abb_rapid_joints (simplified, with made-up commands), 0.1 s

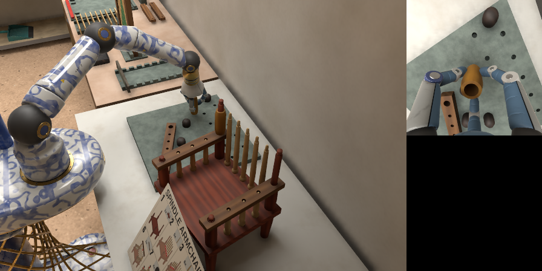R joints -42 65 -41 73 62 53 44, 634 245 95, 13 23 -97, 50 -85 -13, 27, tips 0 -24 146, 18 10 146, -18 11 146. Torso joints 589. Base. Camera 222 -918 1064, 26 68 -68, 93 -37 -1
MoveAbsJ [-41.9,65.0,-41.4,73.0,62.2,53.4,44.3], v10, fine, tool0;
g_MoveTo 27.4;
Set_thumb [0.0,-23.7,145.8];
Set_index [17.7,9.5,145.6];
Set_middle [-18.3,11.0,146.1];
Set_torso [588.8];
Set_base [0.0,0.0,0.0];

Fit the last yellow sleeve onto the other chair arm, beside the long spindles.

MoveAbsJ [-41.9,61.4,-44.1,75.5,60.6,56.0,46.9], v200, fine, tool0;
g_MoveTo 12.6;
Set_thumb [0.0,-16.8,143.3];
Set_index [9.8,5.1,141.7];
Set_middle [-8.4,5.5,141.7];
Set_torso [589.7];
Set_base [-0.1,-0.1,0.0];
